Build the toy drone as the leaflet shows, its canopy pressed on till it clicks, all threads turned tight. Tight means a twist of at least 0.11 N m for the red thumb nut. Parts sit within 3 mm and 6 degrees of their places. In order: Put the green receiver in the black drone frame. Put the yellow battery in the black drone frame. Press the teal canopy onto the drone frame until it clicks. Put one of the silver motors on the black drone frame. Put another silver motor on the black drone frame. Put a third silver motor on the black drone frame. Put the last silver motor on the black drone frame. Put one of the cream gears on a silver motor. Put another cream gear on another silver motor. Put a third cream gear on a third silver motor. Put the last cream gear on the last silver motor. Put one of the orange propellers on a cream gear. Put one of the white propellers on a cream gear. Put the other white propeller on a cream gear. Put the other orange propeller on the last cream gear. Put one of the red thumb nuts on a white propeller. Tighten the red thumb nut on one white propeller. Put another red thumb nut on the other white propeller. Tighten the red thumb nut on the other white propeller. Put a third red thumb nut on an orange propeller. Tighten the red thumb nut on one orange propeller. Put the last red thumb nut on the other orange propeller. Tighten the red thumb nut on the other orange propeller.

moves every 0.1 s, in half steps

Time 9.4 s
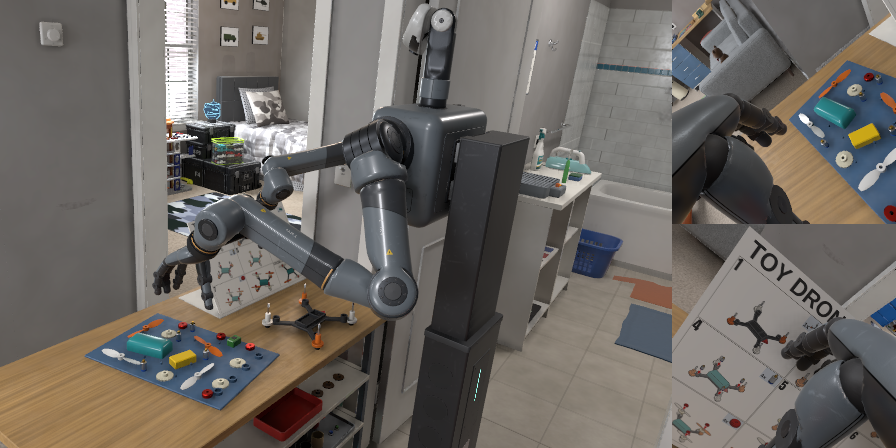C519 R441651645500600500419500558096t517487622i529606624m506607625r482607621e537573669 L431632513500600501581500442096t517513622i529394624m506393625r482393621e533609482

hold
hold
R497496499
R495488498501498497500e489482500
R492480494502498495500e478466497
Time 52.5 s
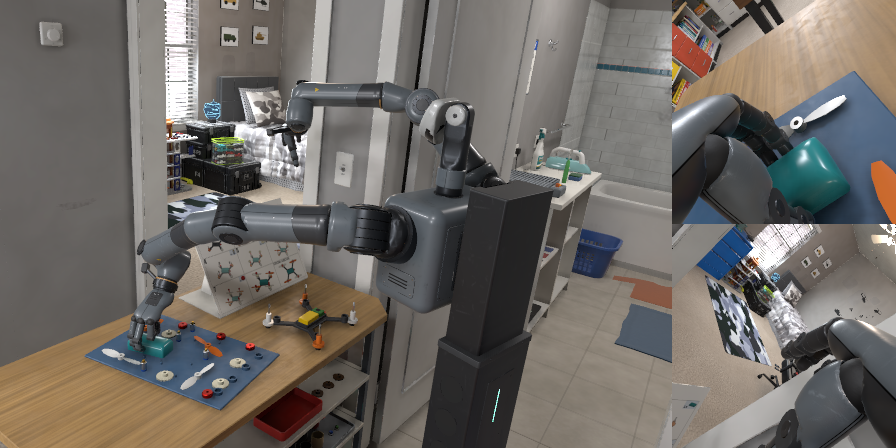C519 R469587679511590542470463588096t517487622i529606623m506607625r482607621e559538623 L391698564500600500528500596049t517490624i526425625m506423624r487459567e449599538

Lt501484498i500505499m500507498r500500498
Lt502474496i499510498m500512497r500500497
Lt502472495i499513498m500512497
L502498499i499515497m500514496r500500497
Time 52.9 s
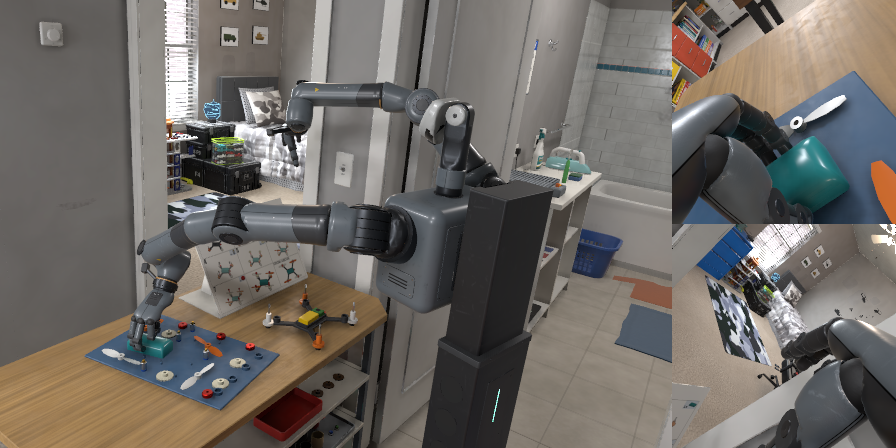C519 R469587679511590542470463588096t517487622i529606623m506607625r482607621e559538623 L391698564500600500528500596045t517487624i526425625m506425624r487459564e449599538

L503484501r500500497
L507466503t503473494
L526456512500508500500r500500497
L553454524500518500500
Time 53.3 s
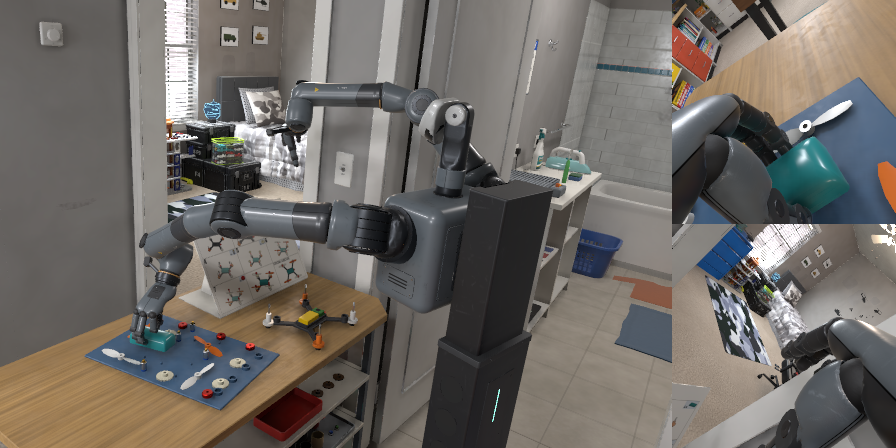C519 R469587679511590542470463588096t517487622i529606623m506607625r482607621e559538623 L392694565500600500528500596045t516487624i526425625m506425624r487459561e449593536

L577456536500532500500
L594462545500544500500r500499498
L604468548499550498500
L607474551497552499500e508456497
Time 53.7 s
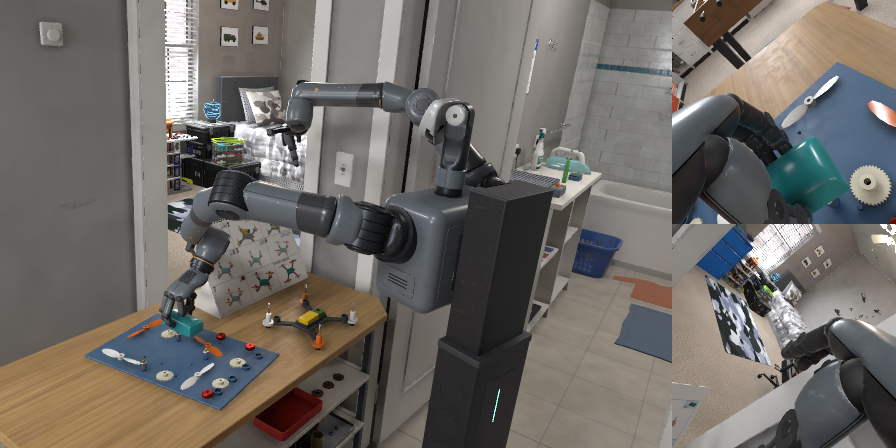C519 R469587679511590542470463588096t517487622i529606623m506607625r482607621e559538623 L413683575500600501558500582045t516487623i526425625m506425624r487459558e450581529

L607478551497556499500r500499498
L609482552499556498500
L610484551499556498500
L610486551498558501500
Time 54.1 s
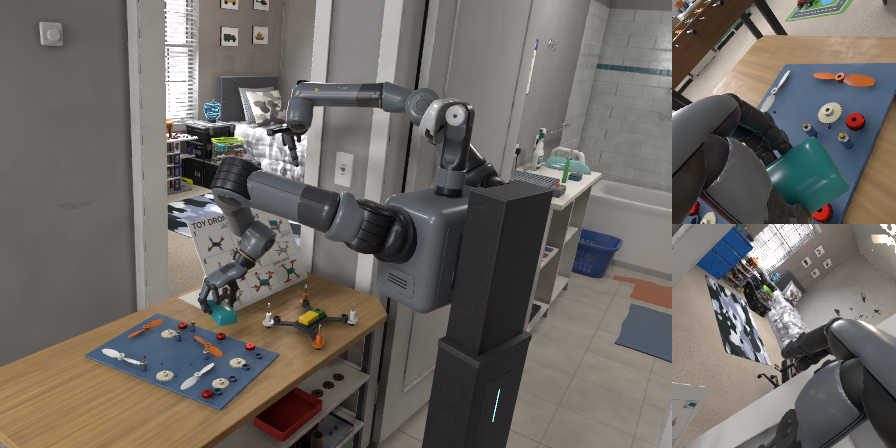C519 R469587679511590542470463588096t517487622i529606623m506607625r482607621e559538623 L437679586500600500587500550045t516487623i526425625m506425624r486458556e451574531

L609490552498558501500
L609492552499558498500
L610494551499558498500e513486551
L610498551500556500500e517488560
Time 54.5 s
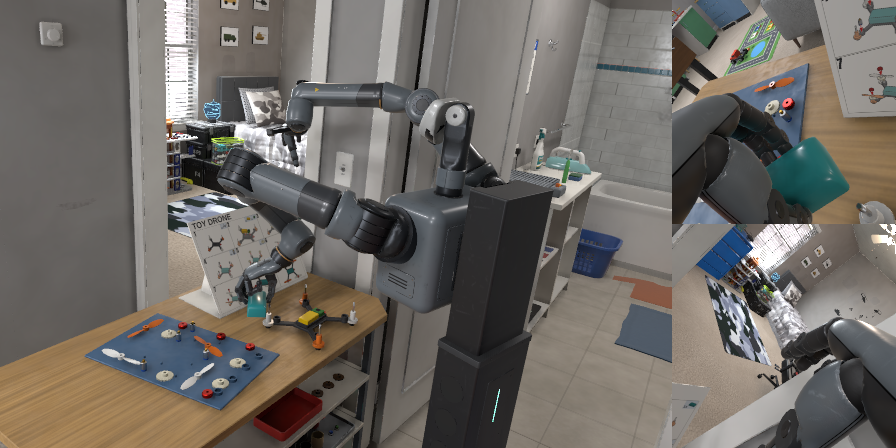C519 R469587679511590542470463588096t517487622i529606623m506607625r482607621e559538623 L461677597500600500600500507045t516487623i526425625m506425624r486458556e453571541

L611502553500556500500
L610506551500556500500
L607512551500554500500
L604522548500550500500
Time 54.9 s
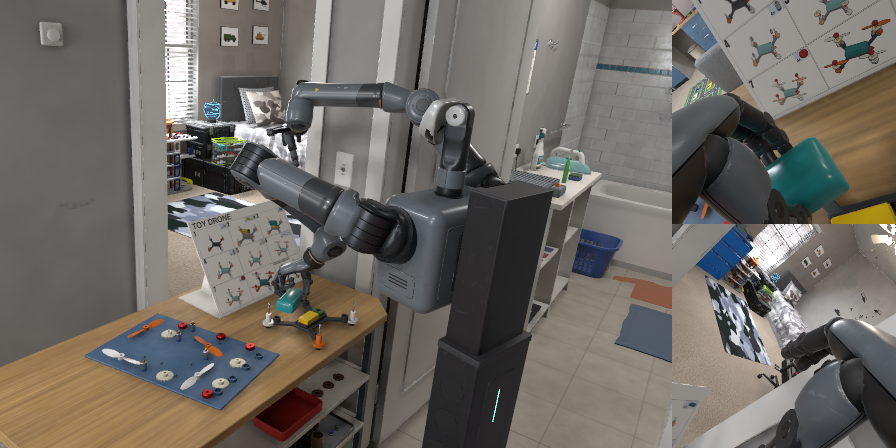C519 R469587679511590542470463588096t517487622i529606623m506607625r482607621e559538623 L485678609500600500594500465045t516487623i526425625m506425624r486458556e458571556

L588534539500538500500
L567542531500526500500
L537544517500514500500
L511538507
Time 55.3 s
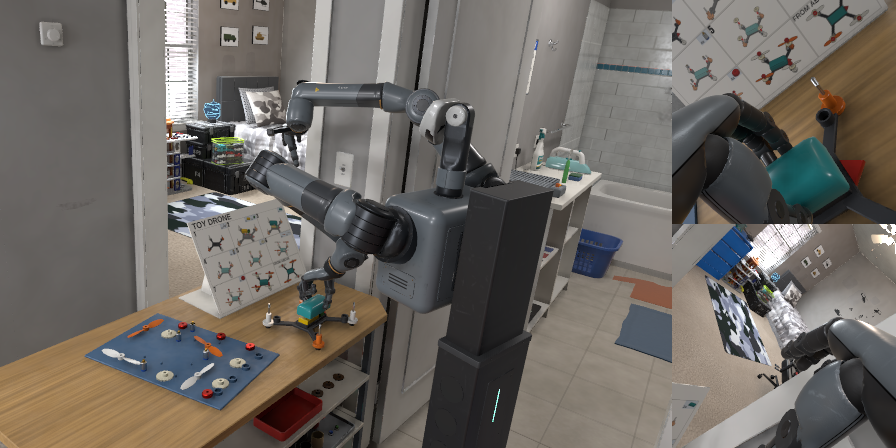C519 R469587679511590542470463588096t517487622i529606623m506607625r482607621e559538623 L499686615499600500584500445045t516487623i526425625m506425624r486458556e464579569

L500524500
hold
hold
hold
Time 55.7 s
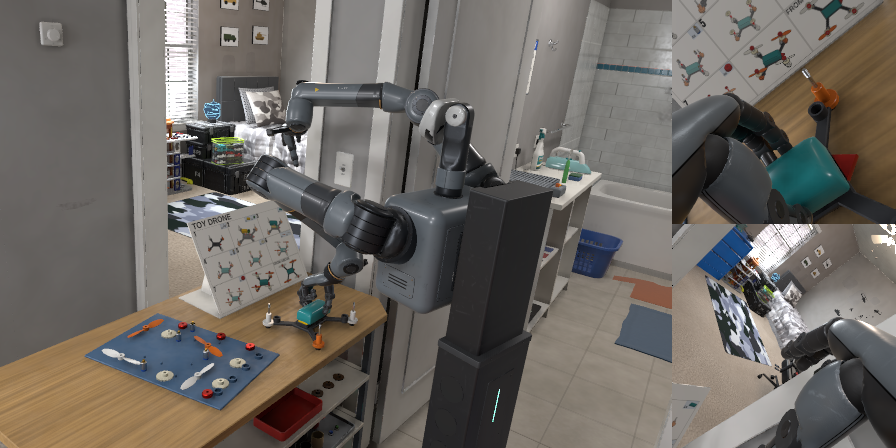C519 R469587679511590542470463588096t517487622i529606623m506607625r482607621e559538623 L499690615500600500584500445045t516487623i526425625m506425624r486458556e464581570

L497502499501498497500
L493506500502498496500
L490508499
L492508498
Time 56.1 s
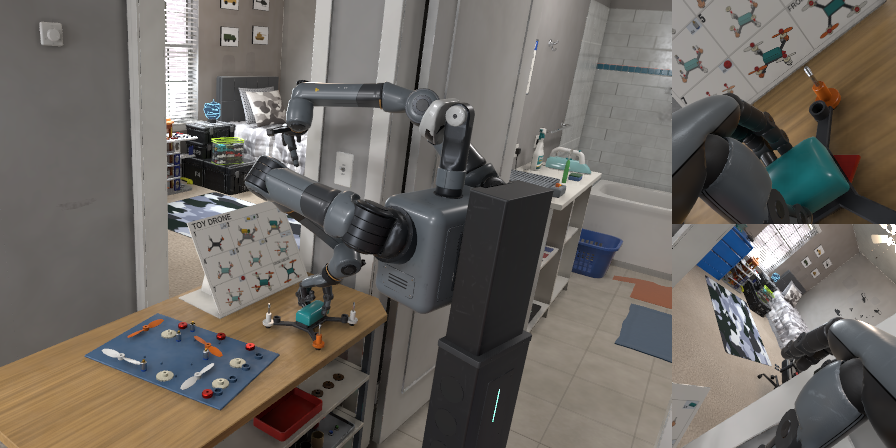C519 R469587679511590542470463588096t517487622i529606623m506607625r482607621e559538623 L498691615501600501584499446045t516487623i526425625m506425624r486458556e463582569

L494510499
L497510499
L499508498
L500506500
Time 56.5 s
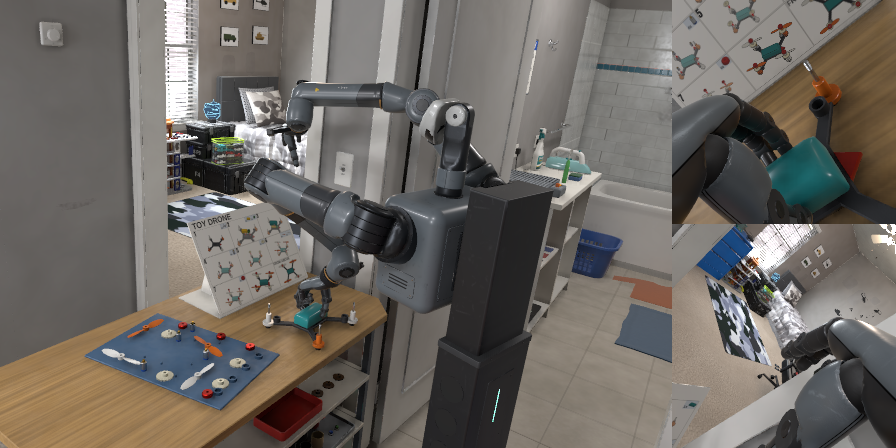C519 R469587679511590542470463588096t517487622i529606623m506607625r482607621e559538623 L497693615501600501584499446045t516487623i526425625m506425624r486458556e463583569

L503506501t504472495m500514496
L502506499
hold
hold
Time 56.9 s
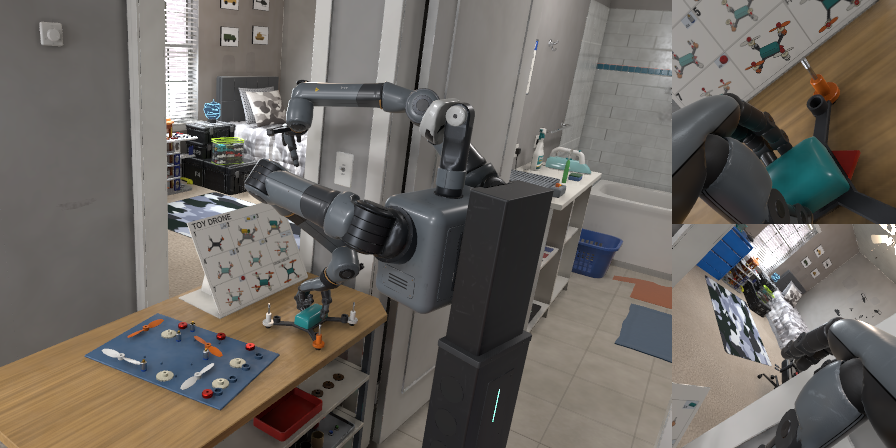C519 R469587679511590542470463588096t517487622i529606623m506607625r482607621e559538623 L498694615501600501584499446045t517487623i526425625m506425624r486458556e463584570

L500508500
L500512500
L500516500
L500522500
L500524500t502472495m500513497
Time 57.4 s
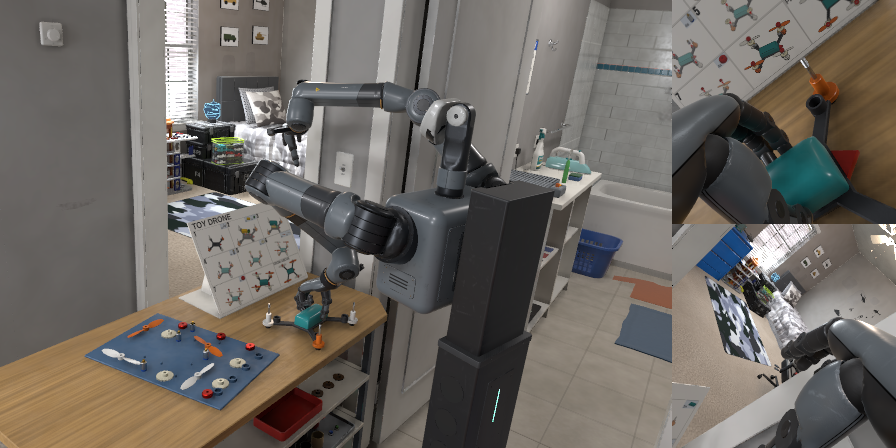C519 R470587679511590542470463588096t517487622i529606623m506607625r482607621e559538623 L498694615501600501584500446045t516487623i526426624m506426624r486458556e463584570

L502526499
L501528497
L501530497
hold
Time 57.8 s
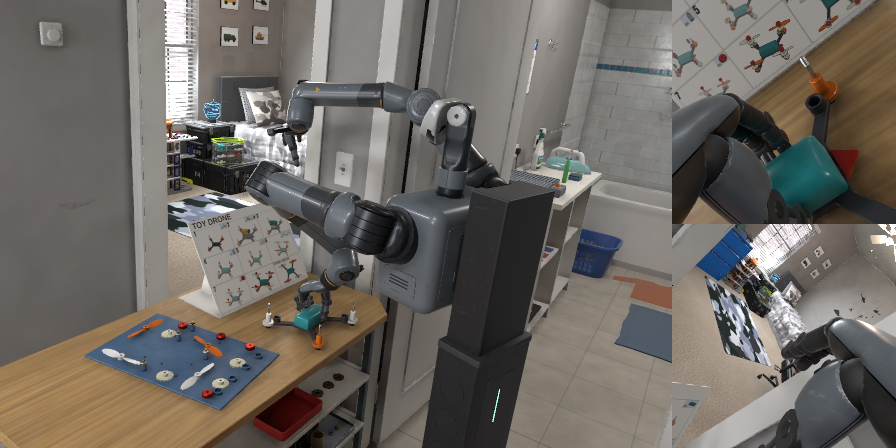C519 R470587678511590542470463588096t517487622i529606623m506607625r482607621e559538623 L498695615501600502584500446045t516487623i526426624m506426624r486458556e463585570

L501524497
L501514497
L501504497
L501498497
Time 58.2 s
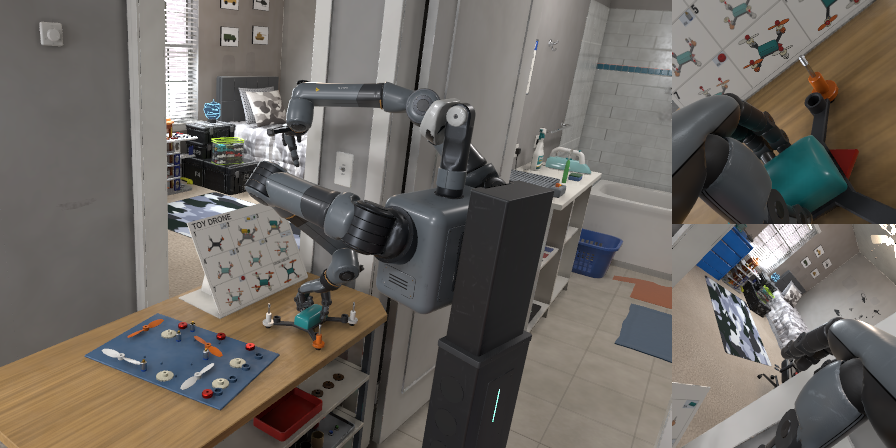C519 R469587679511590542470463588096t517487622i529606623m506607625r482607621e559538623 L498695615501600501584500446045t516487623i526426624m506426624r486458556e463585570

L501490497
L502486499
L502486499
L500490500
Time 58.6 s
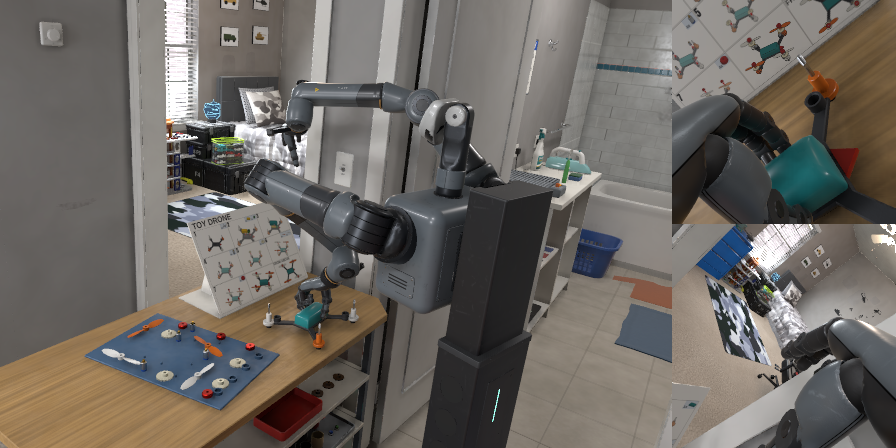C519 R469587679511590542470463588096t517487622i529606623m506607625r482607621e559538623 L498693615501600501584499446045t516487623i526426624m506426625r486458556e463583570

L500494500
L500496500
hold
hold
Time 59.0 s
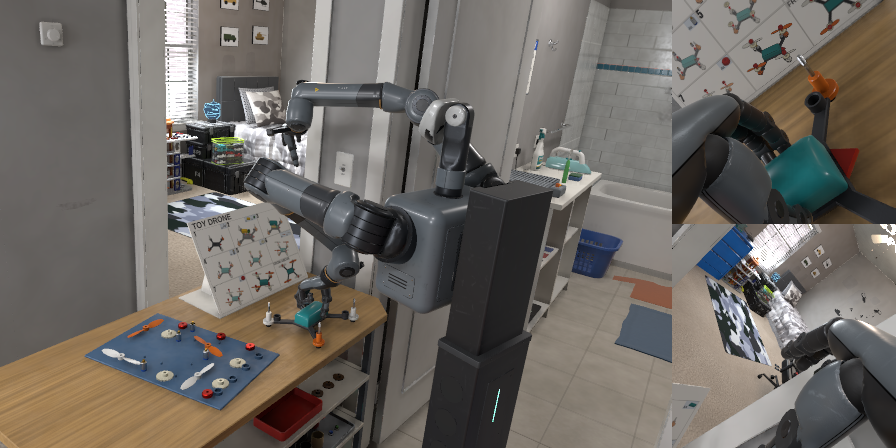C519 R469587679511590542470463588096t517487622i529606623m506607625r482607621e559538623 L498692615501600501584499446045t516487623i526426624m506426625r486458556e463583569

hold
L500504500
L500510500
L500512500
L500510500
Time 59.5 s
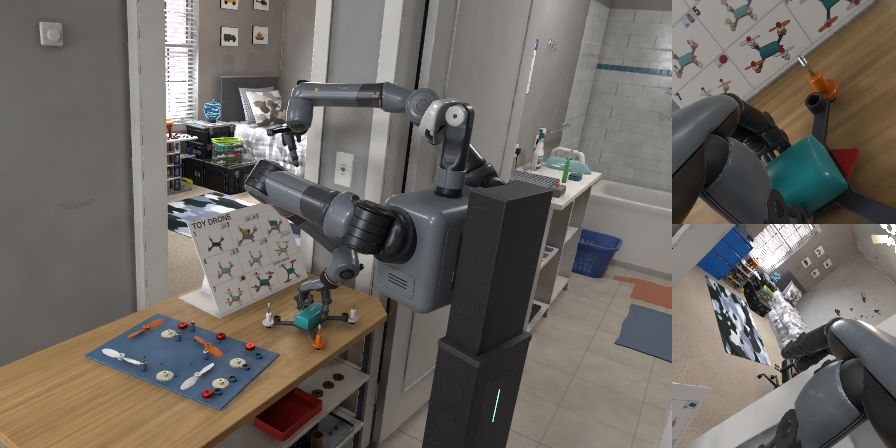C519 R469587679511590542470463588096t517487622i529606623m506607625r482607621e559538623 L498694615501600501584499446045t516487623i526426624m506426625r486458556e463584570

hold
hold
hold
Lt502479497i499510498m500510497
L502500499500498500500t501493499i500504499m500504499
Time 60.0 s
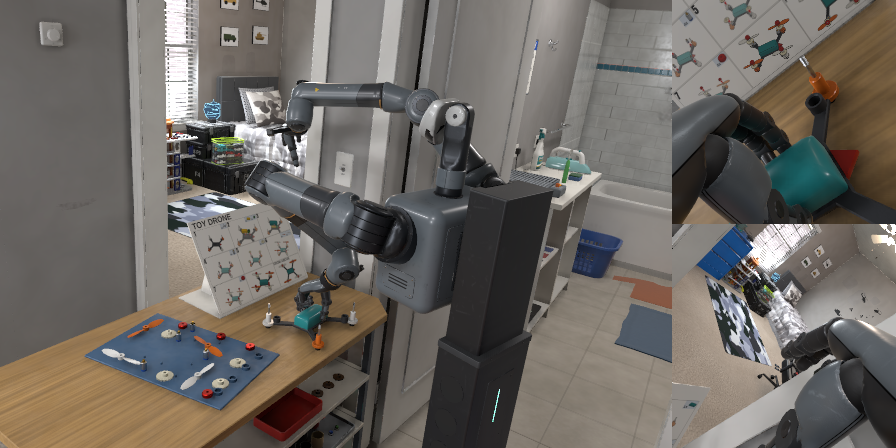C519 R469587679511590542470463588096t517487622i529606623m506607625r482607621e559538623 L498695615501600501584500446045t516488623i526426624m506426625r486458556e463584570

Lt500501500i500499500m500499500
L502500499500500500500t500501500i500499500m500499500
L502496499t500502500i500498500m500498500
L500490500t500502500i500498500m500498500
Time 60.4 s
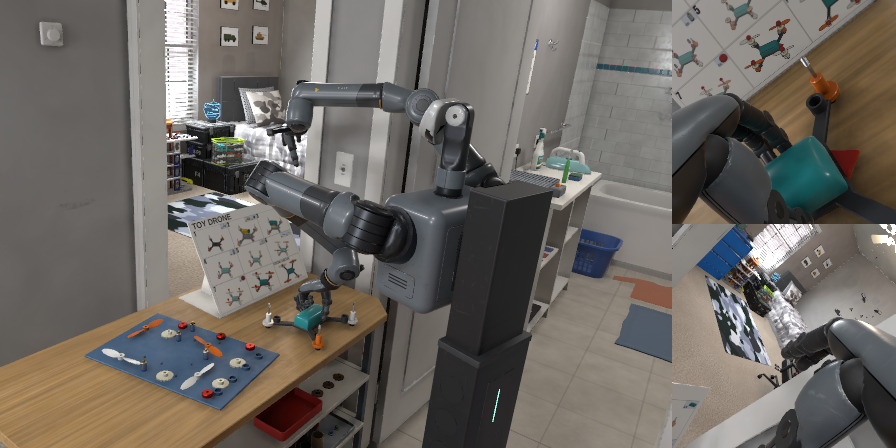C519 R469587679511590542470463588096t517487622i529606623m506607625r482607621e559538623 L498694615501600501584500446050t516490623i526423624m506423625r486458556e463584570

L500474500t500504500i501494500m500493500r500501502
L497460495t501501500r500501505
L473456477t501499500r500501505
L448460455500498500500m500499500r500501506
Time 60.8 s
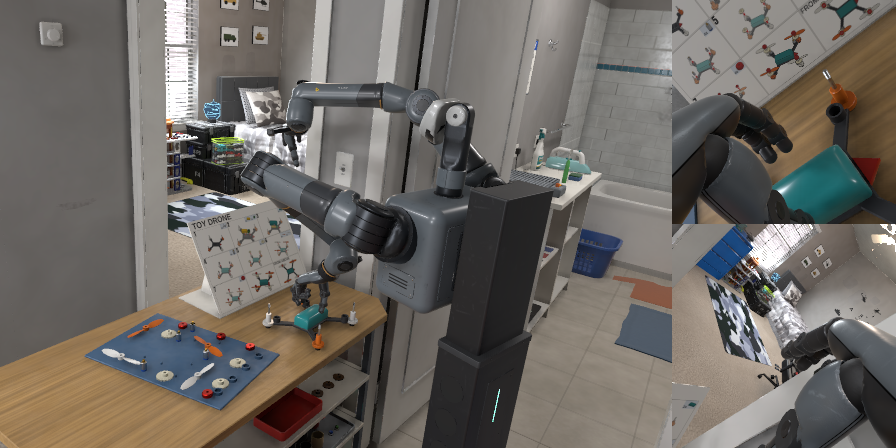C519 R469587679511590542470463588096t517487622i529606623m506607625r482607621e559538623 L494686612501600501585500447057t516491623i527418624m506417625r487459561e461578565

L423468435r500501505
L410478422498496501500t500499500r500501505e470452396
L406486418498494501500
L408490418498494501500
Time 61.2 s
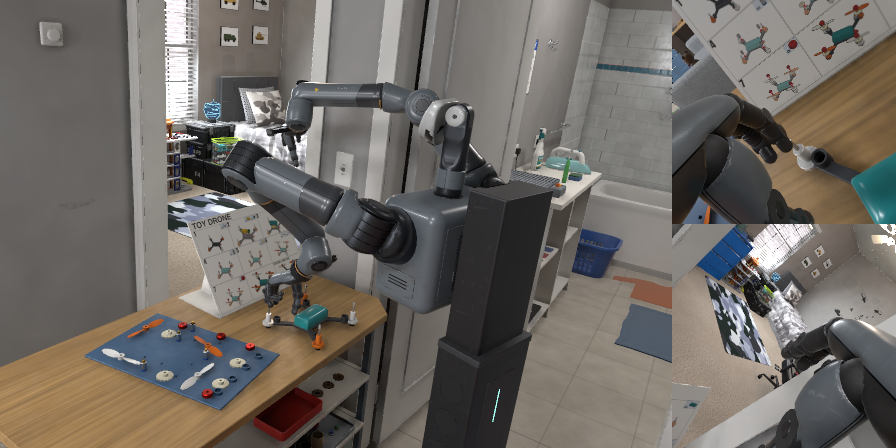C519 R469587679511590542470463588096t517487622i529606623m506607625r482607621e559538623 L475682595501600501586500449056t516490623i527417624m506417625r487460566e455568543

L408494418e488494357
L407498417497496499500e498520331
L406502415497494499500e516538322
L405506413498494501500e536540343
